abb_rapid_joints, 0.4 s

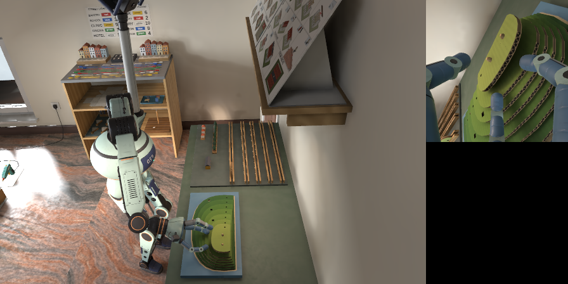R joints 56 69 69 96 67 40, 565 -453 931, 93 24 -30, -28 -9 -95, 65, tips 0 -44 146, 34 20 147, -33 19 147. Torso joints 320. Base. Camera 879 -1191 1909, -27 77 -57, 95 30 -6
MoveAbsJ [55.6,69.2,69.4,96.4,66.7,40.3], vmax, fine, tool0;
g_MoveTo 64.5;
Set_thumb [0.0,-43.7,146.5];
Set_index [33.6,19.7,146.7];
Set_middle [-33.1,19.0,146.7];
Set_torso [319.5];
Set_base [0.0,0.0,0.0];

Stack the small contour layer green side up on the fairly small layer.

MoveAbsJ [54.7,61.3,71.7,85.9,59.0,51.8], vmax, fine, tool0;
g_MoveTo 74.8;
Set_thumb [0.0,-45.2,146.2];
Set_index [39.2,23.0,146.7];
Set_middle [-39.5,23.0,146.2];
